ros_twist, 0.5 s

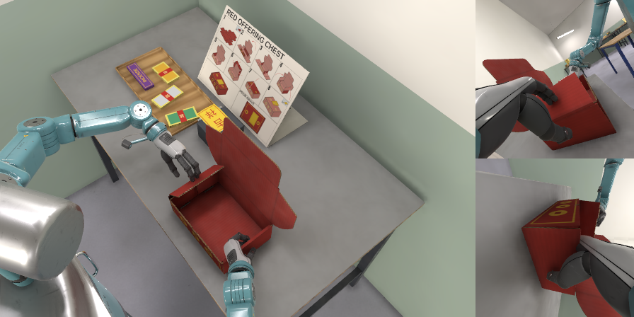R 518 -55 37, 70 5 -71, 2 100 9, 4, tips 12 39 123, 19 57 125, 4 59 124. L 492 222 112, 0 -54 -84, -27 81 -52, 64, tips 15 -7 124, 21 -85 125, 4 -87 125. Base. Camera 207 -404 1173, 35 45 -83, 78 -62 -1

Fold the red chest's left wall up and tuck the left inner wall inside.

right_twist: {linear: {x: 0.000, y: 0.000, z: 0.000}, angular: {x: 0.00, y: 0.00, z: 0.00}}
right_gripper: {position: 0.000}
right_thumb: {thumb_x: 0.000, thumb_y: 0.000, thumb_z: 0.000}
right_index: {index_x: 0.000, index_y: 0.000, index_z: 0.000}
right_middle: {middle_x: 0.000, middle_y: 0.000, middle_z: 0.000}
left_twist: {linear: {x: 0.017, y: -0.042, z: -0.010}, angular: {x: 0.14, y: -0.17, z: -0.27}}
left_gripper: {position: 0.062}
left_thumb: {thumb_x: 0.000, thumb_y: 0.000, thumb_z: 0.000}
left_index: {index_x: 0.000, index_y: 0.000, index_z: 0.000}
left_middle: {middle_x: 0.001, middle_y: 0.002, middle_z: 0.000}
cmd_vel: {linear: {x: 0.000, y: 0.000}, angular: {z: 0.000}}
